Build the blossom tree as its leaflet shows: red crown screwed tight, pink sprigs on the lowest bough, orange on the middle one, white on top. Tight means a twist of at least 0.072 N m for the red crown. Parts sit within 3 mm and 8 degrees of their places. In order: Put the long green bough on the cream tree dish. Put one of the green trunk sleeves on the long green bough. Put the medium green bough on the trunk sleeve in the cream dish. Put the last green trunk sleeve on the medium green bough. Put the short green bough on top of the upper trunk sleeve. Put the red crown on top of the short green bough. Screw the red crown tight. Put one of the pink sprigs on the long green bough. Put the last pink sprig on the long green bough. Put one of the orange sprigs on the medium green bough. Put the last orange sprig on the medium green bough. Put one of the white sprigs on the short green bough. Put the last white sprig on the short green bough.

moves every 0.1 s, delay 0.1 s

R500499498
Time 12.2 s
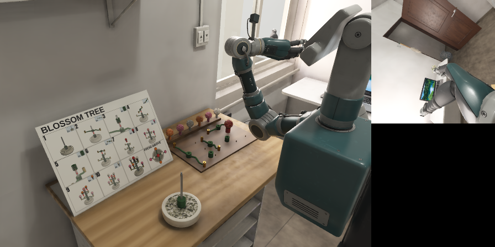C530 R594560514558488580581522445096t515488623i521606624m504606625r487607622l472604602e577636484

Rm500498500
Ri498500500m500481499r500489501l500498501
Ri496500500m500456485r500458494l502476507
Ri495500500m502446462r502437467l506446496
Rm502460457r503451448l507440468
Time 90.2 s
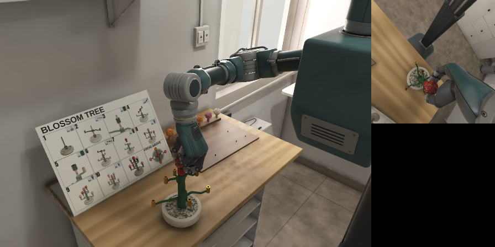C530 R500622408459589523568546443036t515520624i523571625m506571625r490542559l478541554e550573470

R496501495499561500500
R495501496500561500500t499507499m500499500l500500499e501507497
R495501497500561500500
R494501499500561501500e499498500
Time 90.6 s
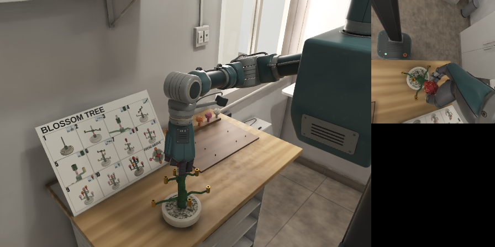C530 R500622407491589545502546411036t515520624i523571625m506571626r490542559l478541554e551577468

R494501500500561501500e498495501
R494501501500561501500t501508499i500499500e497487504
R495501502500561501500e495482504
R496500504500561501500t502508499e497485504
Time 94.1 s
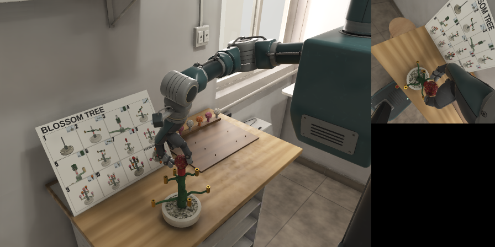C530 R499622408547588491418547531049t515515625i524579626m507579626r490542564l478539559e547564471

R503500494500441501500e503507501
R504500495500441500500
R505500495501441500500r500499501
R505500496501441500500
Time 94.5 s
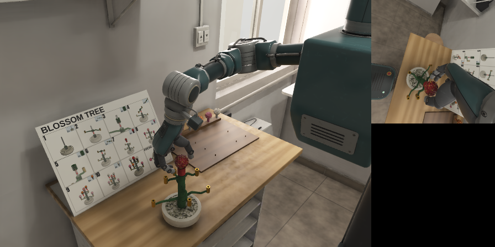C530 R499622407537588528421546460049t515515625i524579626m507579626r490541565l478539559e548565471

R506499497500441500500
R506499498500441499500
R506500499500441499500
R506500501500441500500
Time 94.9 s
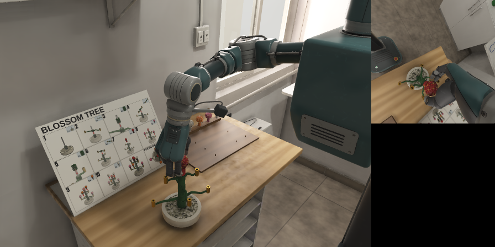C530 R500622407504589546476546414049t515515625i524579626m507579626r490540566l478539559e548563472

R505500502500441500500e501494503
R505500503500441500500e500493502
R504500503501440499500
R503500504501440499500
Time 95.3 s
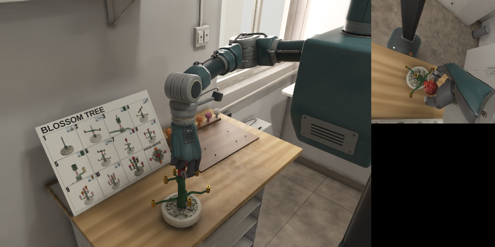C530 R500622407468589533547545424049t515515625i524579626m507579626r490540566l478539559e548561472

R502500504500441499500
R501500505500441500500
R500500505500443500500e498490500
R499500504501452500500
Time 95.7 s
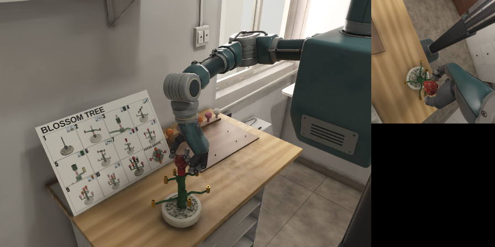C530 R501622408453588498588546484049t515515625i524579626m507579626r490540566l478539559e548559473

R498499502501464500500
R500500500501480500500
R500500499
R500500498500499500500
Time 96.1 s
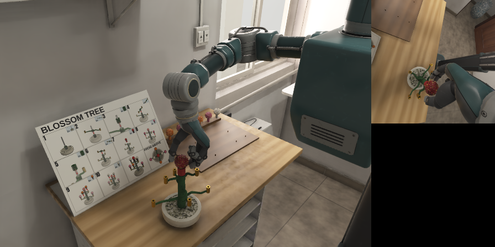C530 R500622409460588475583546531049t515515625i524579626m507579626r490540566l478539559e547556473

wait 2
R501500499
Rt500503500i500497500m500497500
Rt500509500i500491500m500491500
R500499499t500505500i500494500m500494500
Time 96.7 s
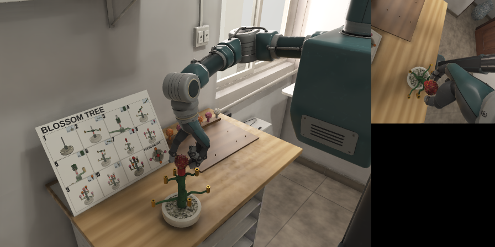C530 R500622408461588474583546531046t515516625i524577626m507577626r490540566l478539559e547556472

Rt500506499i500497499m500497499r500500499l500500499
Rt500505499i500499499r500500497l501500497
Rt500507499i500497499m500497499
Rt500506499r500500497l501501497
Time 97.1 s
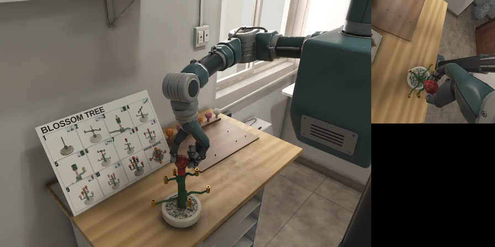C530 R500622408461588474583546531036t515521624i524572625m507573625r490540564l479539557e547556472

Rr500500497
Rl500501498
Rr500501498l500501498
hold
hold
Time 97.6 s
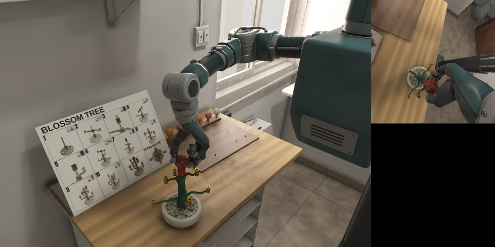C530 R500622408461588474583546531035t515522624i524572625m507572625r490541560l479541554e547556472

R502499498500511500500
R502499496500525500500
R502500495500541500500
R502500493500552500500e502506501
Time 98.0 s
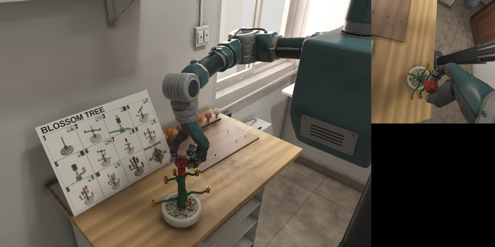C530 R500622408456588484588546512035t515522624i524572625m507572625r490541559l479541554e547557472

R502499493500558500500e502506501
R500499493500559500500e502505501
R499500493499559501500e502506501
R498500494499559501500
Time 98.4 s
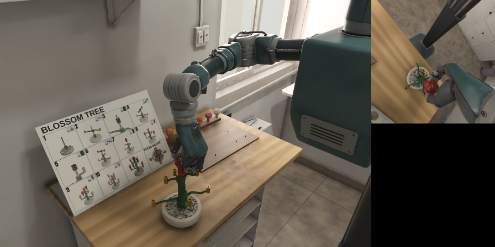C530 R500622408459589521570545445035t515522624i524572625m507572625r490541559l479541554e547560472

R497499495499560501500
R495499496500560500500
R495500496500559500500
R495500497500559501500
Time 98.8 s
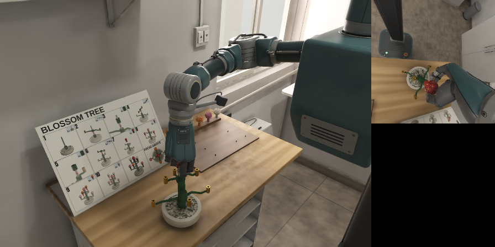C530 R500622407489589545506546411035t515521624i524571625m507572625r490541559l479541554e548562472

R495499498500559501500e500500500
R495499500500559501500t501506499i499498500r500501499
R495500501500559501500
R496500502500559501500
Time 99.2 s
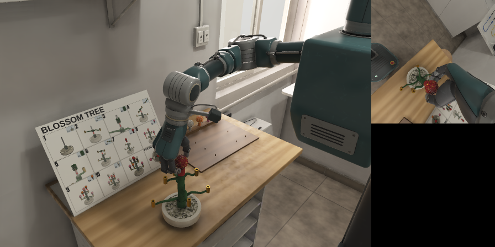C530 R499622407526588539439546436035t515521624i524571625m507572625r490541559l479541554e547563471

R497500503500559501500
R497500504500560500500e501506499
R499500504500560500500
R500500505500559500500
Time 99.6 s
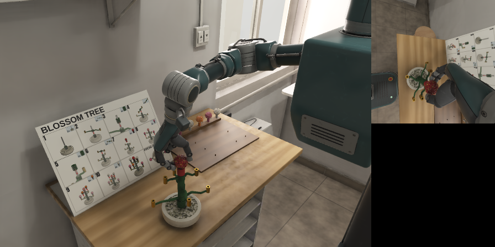C530 R499622408547588506412547503035t515521624i523571625m507572625r490542559l479541553e548566471

R501500505500559500500
R502500504501559500500e499500499
R503499504501559500500e499495501
R504499503501559500500e498490502
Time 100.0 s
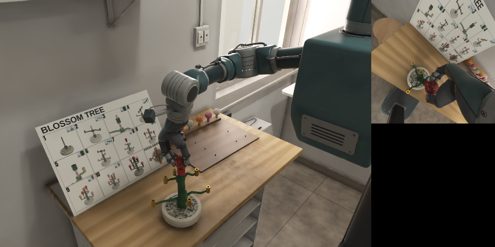C530 R499622408537588470442547567035t515521624i523571625m507572625r490542559l479541553e548569470

R505500502500560500500e499488503
R506500502500558500500e499494501
R505499501500548499500e501503500
R504500500500536499500e502507500
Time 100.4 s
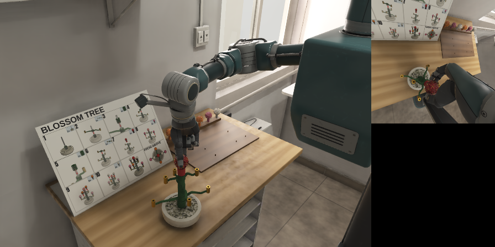C530 R500623408504588453509547588035t515521624i523571625m507572625r490542559l479541553e548566471

R502499500500520499500e501505499
hold
R501500500500501500500
hold
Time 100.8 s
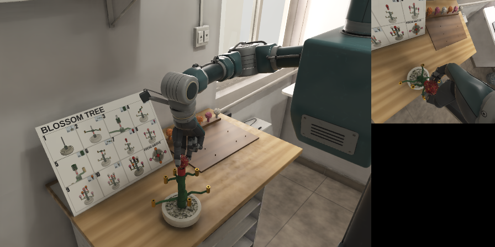C530 R500622409493588453531547583035t515521624i523572625m507572625r490542559l479541553e549568471

hold
Rt502504500m500498500
Rt500501500i500499500m500499500
Rt499500500i500501500m500501500
R500499499500497500500t500499500i500502500m500502500
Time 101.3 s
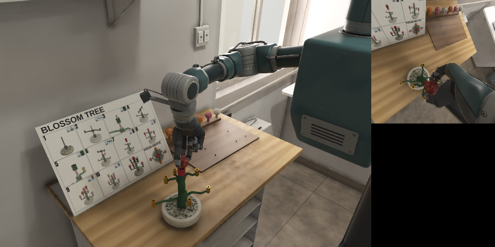C530 R500622409493588453531547583036t515520625i523571625m507572625r490542559l479541553e549568471

R499499499500488500500t500499500i500503500m500503500
R498500499500475500500t500498500i500503500m500503500
R497500498500460500500t500495500i500505500m500505500r500500501l500500501
R496500497501448500500t500496500r500500502l500498503e495483500
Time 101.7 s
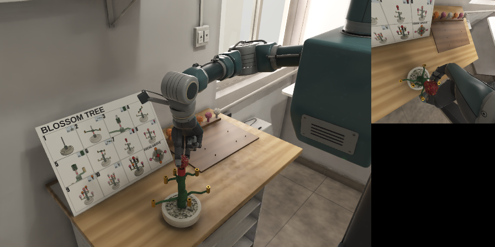C530 R499622409501588452517547587041t515519625i523574625m507575625r490542559l479541553e548567471

R495499496501443500500i500503500
R496499495500441500500r500500502l501499504e498493500
R497500495500441500500r500500502l501499502e500503499
R498500494500441500500r500500502l500500502e502508500
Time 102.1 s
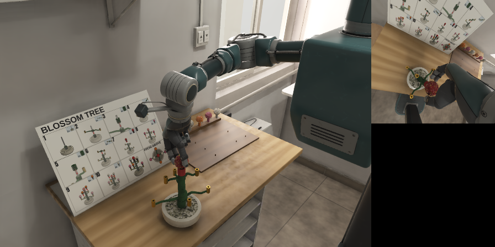C530 R499622408533588466452547574048t515515625i523578625m507579625r490542561l478539557e547561471

R499500494501441500500r500500502l500500502e502508500
R501500493501441500500r500500502
R502499493500441500500e502504501
R502499494500441500500r500499501e503507501
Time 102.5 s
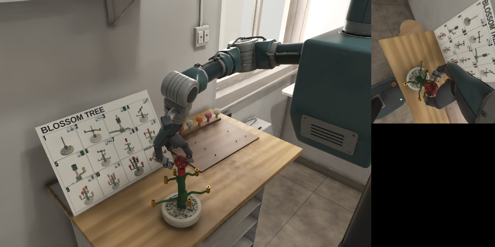C530 R499623408547588501413547514049t515515625i523579625m507579625r490542564l478539559e547564470

R503500495500441500500r500499501
R504500496500441500500
R506500496500441500500r500499501
R506500497500441500500
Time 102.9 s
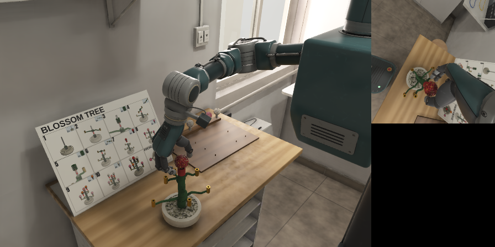C530 R499622407531588535431546444049t515515625i523579625m507579625r490541565l479539560e548565471

R506500498500441500500
R506500499500441500500
R506500501501441500500
R506500502501441500500
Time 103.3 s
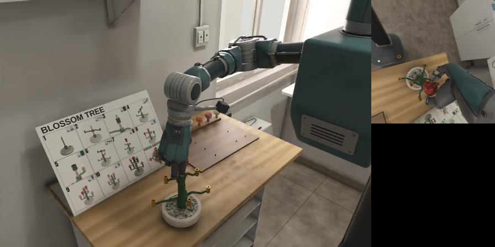C530 R500622407494589546495545411049t515515625i523579625m507579625r490540566l479539560e548563472

R505500503501441499500e499493501
R504500503500441499500e499493501
R503500504500441499500e499492501
R502500505500441499500
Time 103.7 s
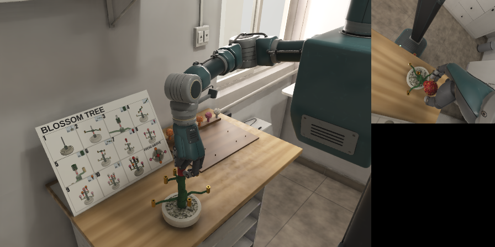C530 R500622407462589526562546436049t515515625i523579625m507579625r490540566l479539560e548561472

R501500505501441500500
R500500504501443500500
R499499503501452500500
R498499501500464499500
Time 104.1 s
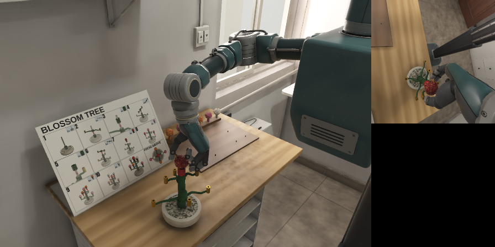C530 R501622408454588489589546502049t515515625i523579625m507579625r490540566l479539560e548559473

R499500500500480500500
hold
hold
hold
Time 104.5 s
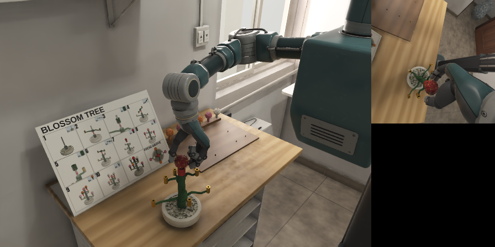C530 R500622408460588474583546531049t515515625i523579625m507579625r490540566l479539560e547557472

Rt500506500i500495500m500494500
Rt500511500i500489500m500489500
R501500499500499500500t500505500i500495500m500495500
Rt500505499i500498500m500498499r500500499l500500499
Rt500505499r500500497l501500497
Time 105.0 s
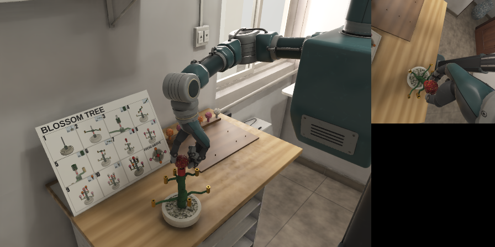C530 R500622408460588474583546531036t515521625i524572626m507572626r490540566l479539560e547557472

Rt500507498i500498499m500497499
Rt500506499r500500497l501500497
R501500499r500500497
Rl500501498
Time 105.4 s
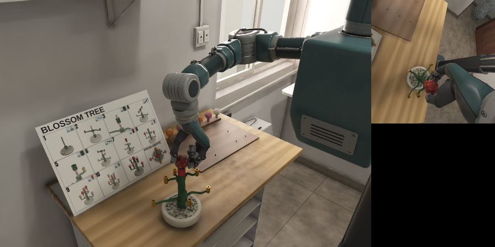C530 R500622408461588474583546531035t515521624i524572625m507572625r490540563l479539557e547557472

Rr500501498
Rl500501499
hold
R501500499500502500500t500506499r499501499l500501499
R501500498500512500500
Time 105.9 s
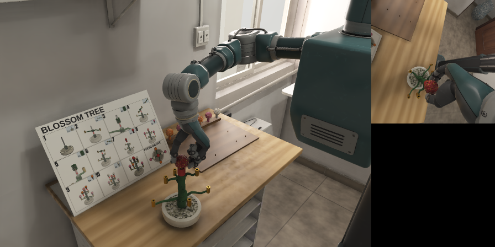C530 R500623408460588474583546531035t515521624i524571625m507572625r490541560l479540554e547558472

R502500497500525500500e500500500
R502500495500541500500
R502500494500552500500
R501500493500558500500
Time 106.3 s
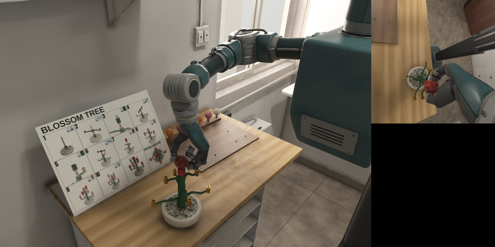C530 R500623408454588493589546495035t515521624i524571625m507572625r490541559l478541554e547558472

R500500493500559500500
R499500493499559500500
R498500494499559501500e501503500
R497500495500559501500
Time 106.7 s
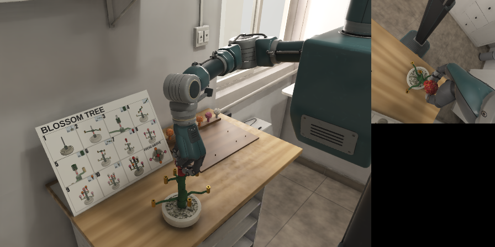C530 R500623407465589529557545431035t515521624i524571625m507571625r490541559l478541554e548562472

R496500495500559501500
R495500496499559501500t501507499
R495500497499559501500
R495500499500559501500
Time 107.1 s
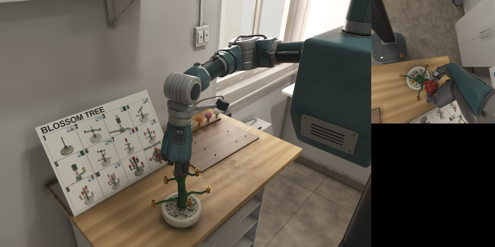C530 R500623407498589546487546412035t514521624i524571625m507571625r490541559l478541554e548563472

R495500500500559501500e499503498
R495500501500560501500e499502498
R495500502500560501500e499503498
R496500502500559501500
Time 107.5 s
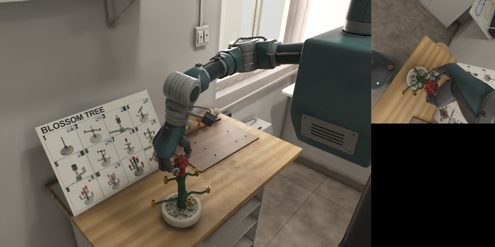C530 R499623407534588532426546451035t514521624i524571625m507571625r490541559l478541554e548564471

R497500503500559501500
R498500504500559500500t503507499
R500500505500559500500
R501500504501559500500e501508498
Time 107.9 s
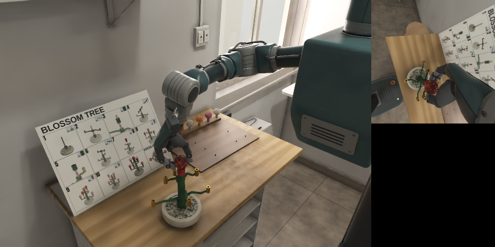C530 R499623408547588496414547521035t514521624i524571625m507571625r490541559l478541554e548568470

R502500504501559500500e499497500
R502500503501559500500e498491501
R503500503501560500500e499492502
R504500502501560500500e499492502
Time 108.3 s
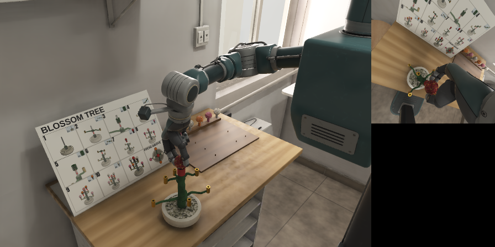C530 R499623408530588463458547577035t515521624i524571625m507572625r490541559l478541554e548568470

R505500501500557500500e500498501
R504500500500548500500
R503500500500536500500
R502500500501520499500
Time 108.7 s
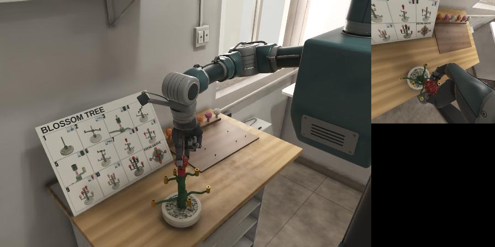C530 R500623408498588452521547585035t515522624i524572625m507572625r490541559l478541554e549568471

hold
R500500500500501500500
hold
R500500500500500500500
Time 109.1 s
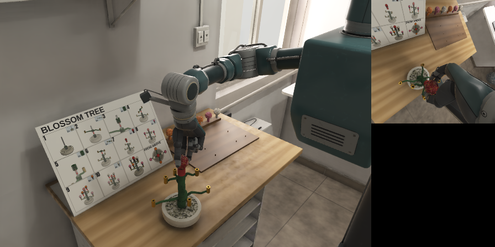C530 R500623408493588453531547582035t515522624i524572625m507572625r490541559l478541554e549570470

Rt501504499
Rt500501500i500499500m500499500
Rt500499500i500501500m500501500
Rt500499500i500502500m500502500
R500500499500498500500t501499500i500503500m500503500
